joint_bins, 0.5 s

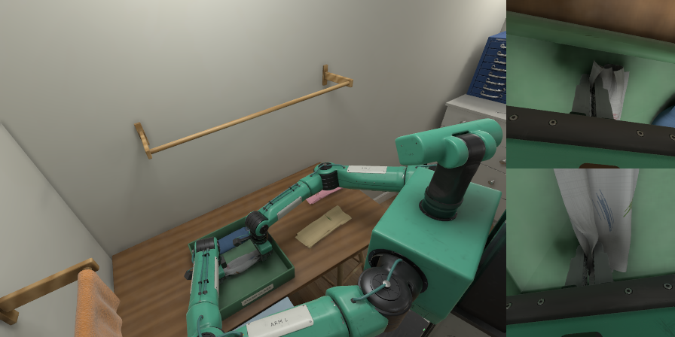R joints 78 -11 -90 71 78 -88 10, 520 217 804, 0 1 -100, 95 -31 0, 9. L joints 92 62 -106 98 88 -75 -72, 582 405 806, 1 0 -100, 95 -31 2, 4. Torso joints 548. Base. Camera 29 605 1730, 61 -52 -60, -71 -69 -13

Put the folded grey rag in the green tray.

127 128 128 128 127 128 128 13 127 127 128 127 128 128 127 0 128 128 128 128
